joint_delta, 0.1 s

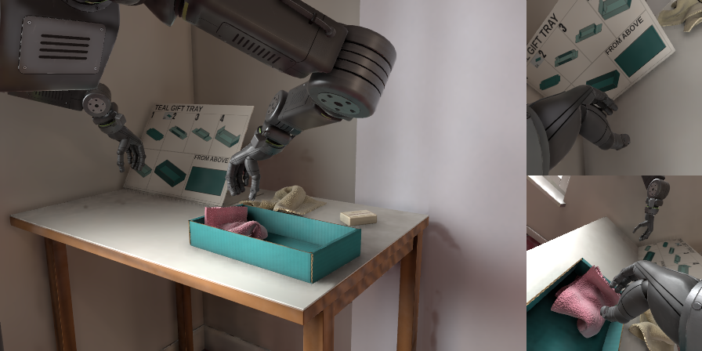R joints 50 47 -75 99 89 -46 -45, 452 -101 848, 1 7 -100, 13 99 7, 33, tips 12 16 104, 18 63 105, 4 62 105, -11 63 103, -23 64 92. L joints 49 63 -72 98 45 -50 47, 526 322 852, -9 0 -100, -100 0 9, 44, tips 13 -11 104, 17 -68 105, 3 -68 105, -11 -68 103, -24 -69 91. Torso joints 769. Base. Camera -332 -656 1082, 82 53 -20, 54 -84 -1

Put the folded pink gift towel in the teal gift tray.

R515494496509483485532501t500500500i500500500m500500500r500500500l500500500 L500500500501500500500501t500500500i500499500m500500500r500500500l500500500 B500500500
